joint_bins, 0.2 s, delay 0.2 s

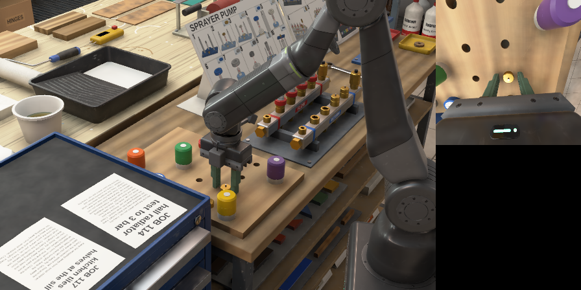R joints 0 29 102 0 50 -68, 463 -69 33, 0 0 -100, -93 38 0, 40. Torso joints 408. Base. Camera 230 1045 846, 19 -83 -53, -97 -22 0

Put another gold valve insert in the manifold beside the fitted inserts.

128 128 128 128 128 128 33 128 128 128 128
